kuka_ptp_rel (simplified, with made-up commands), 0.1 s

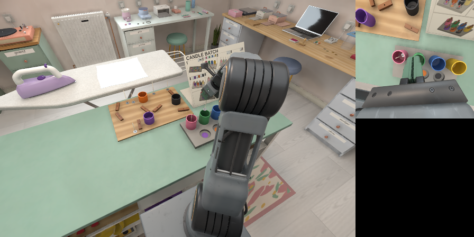R joints 39 19 104 33 47 102, 484 -247 195, 44 15 -88, 33 -95 0, 2. Torso joints 461. Base. Head -26 48. Camera 10 132 687, 60 -29 -74, -44 -90 0

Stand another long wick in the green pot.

PTP_REL {A1 0.15, A2 0.14, A3 0.59, A4 0.47, A5 -0.56, A6 -0.75}
GRIP(0.0)
